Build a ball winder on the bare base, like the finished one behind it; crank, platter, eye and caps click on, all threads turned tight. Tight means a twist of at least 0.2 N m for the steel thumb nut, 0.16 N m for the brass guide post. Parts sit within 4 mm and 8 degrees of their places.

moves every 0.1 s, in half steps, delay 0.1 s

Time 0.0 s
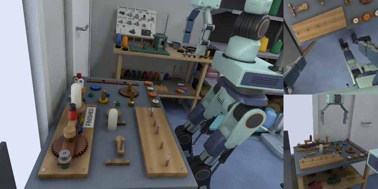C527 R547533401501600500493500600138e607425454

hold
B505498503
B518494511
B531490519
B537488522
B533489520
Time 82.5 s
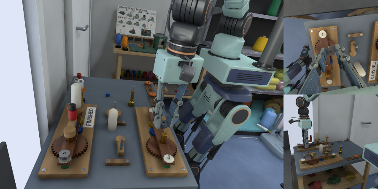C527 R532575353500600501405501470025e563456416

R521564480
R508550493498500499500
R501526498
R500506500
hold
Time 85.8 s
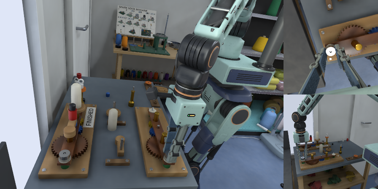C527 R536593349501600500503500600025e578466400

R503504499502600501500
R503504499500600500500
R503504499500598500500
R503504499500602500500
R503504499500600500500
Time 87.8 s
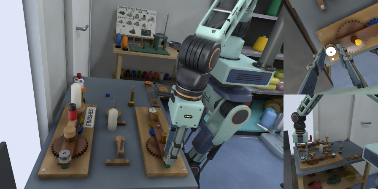C527 R536593349500600501482499598035e575465401

R499500502500392500500
R497500501500394500500
R500500500501392498500
R500500500501390498500
R500500500500392500500
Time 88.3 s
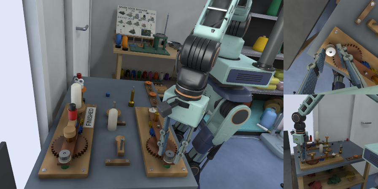C527 R536593349500600501406500533035e566465407

R500500500500394500500
R500500500500392500500e472504516
R499500502501390498500
R500502500501390498500
R498502499500390500500
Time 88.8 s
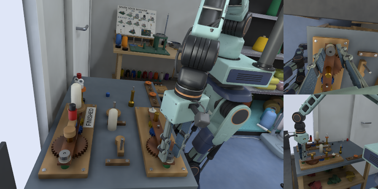C527 R536593349500600501424501436035e557466412

R500500500500392500500
R502500501500390500500
R500500500500392500500
R499500502500392500500
R500500500500390500500
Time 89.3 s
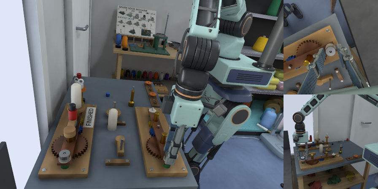C527 R536593349500600501518501402035e549469417

R500502500501400498500
R498500499501440498500
R499498502500480500500
hold
hold
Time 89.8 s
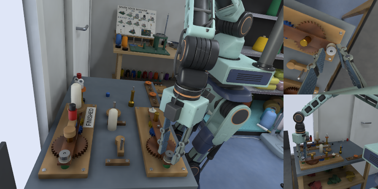C527 R536593349500600501570500429035e545472419

hold
R500500500500500500478
hold
hold
hold
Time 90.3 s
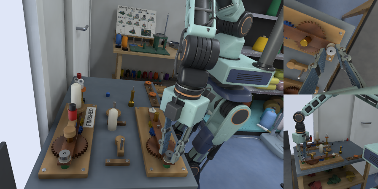C527 R536593349500600501570500429024e545472419

hold
hold
hold
hold
R497500501500546500500
R497500501500594500500
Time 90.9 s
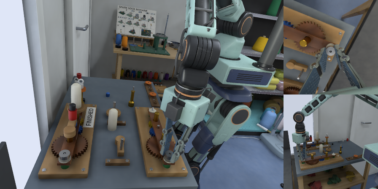C527 R536593349500600501567500425023e546471419

R499500502500610500500
R500500500500612500500
R500500500500610500500
R500500500500608500500
R500500500500608500500e536486477
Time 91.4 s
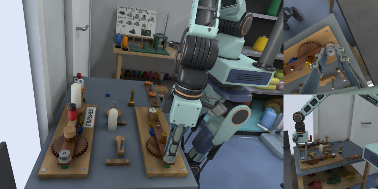C527 R536593349501600501470501405023e554467414

R500500500500610500500
R501500498500610500500
R501500498502608501500
R501500498502610501500
R499500497500608500500
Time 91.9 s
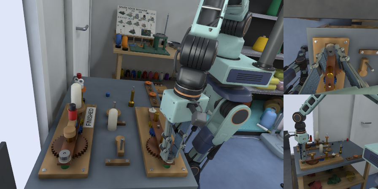C527 R536593349501600501402501479023e563465408

R499500497500608500500
R499500497500610500500
R499500497500610500500
R501500498500610500500
R501500498500608500500
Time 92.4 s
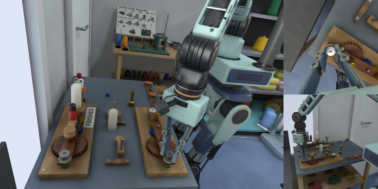C527 R536593349501600501433500574023e572464403

R501500498500608500500
R501500498500608500500
R501500498502610501500
R501500498502610501500
R500500500500608500500e538512478
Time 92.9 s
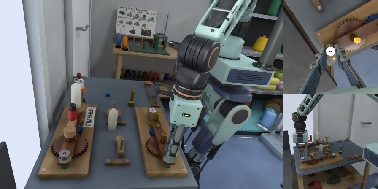C527 R536593349501600501530499595023e580466398

R500500500500608500500
R502500501502610501500
R503500499502610501500
R503500499502602501511
R503500499502562501500
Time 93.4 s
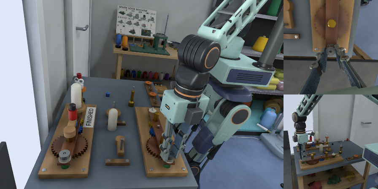C527 R536593349500600500598500522024e590470393

hold
R498500503500502500500
R499500502500492500500
R500500500500454500500
R500500500500412500500
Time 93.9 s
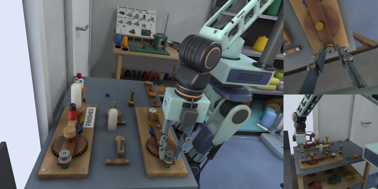C527 R536593349500600501599500512034e589469394

R499500502500394500500
R497500501500392500500
R500500500500390500500
R500500500500392500500
R500500500501390498500
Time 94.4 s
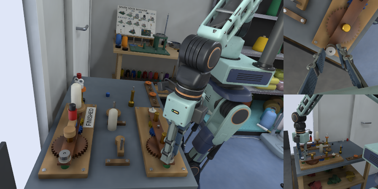C527 R536593349500600501543500590034e581466398

R498498499501390498500
R498500499500394500500
R500500500500392500500
R500500500500392500500
R500500500500392500500e472498516
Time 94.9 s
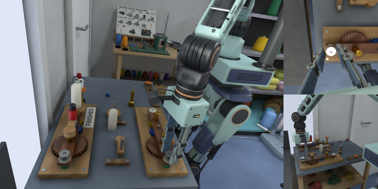C527 R536593349500600501444499583034e571464403

R500500500501390498500
R500500500501392498500
R499500502500394500500
R499500502500390500500
R500500500500392500500
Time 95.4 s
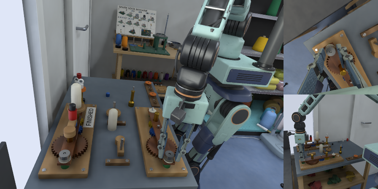C527 R536593349500600501400500493034e563465409

R500502500500392500500
R500502500500392500500
R500500500501390498500
R500498500501392498500
R500500500500390500500
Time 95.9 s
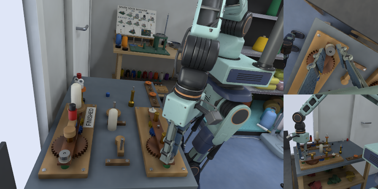C527 R536593349501600501456501410034e554467414

R499502502500390500500
R499500502500392500500
R498500499500392500500
R500500500500398500500
R500500500500438500500
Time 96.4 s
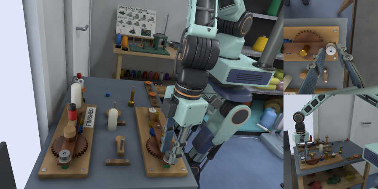C527 R536593349500600501556501417034e546471419

R502502501500480500500
R501502498
hold
R500500500500500500479
hold
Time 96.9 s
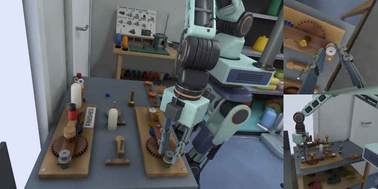C527 R536593349500600501570500428034e545472419

R500500500
hold
hold
hold
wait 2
R499500502500548500500e516490488
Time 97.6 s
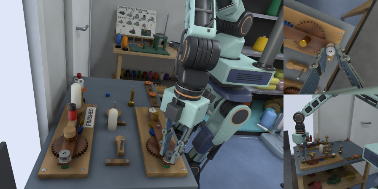C527 R536594349500600500570500429024e545472419

R499500502500594500500
R499500502500608500500
R500500500500608500500
R500500500500610500500
R500500500500610500500
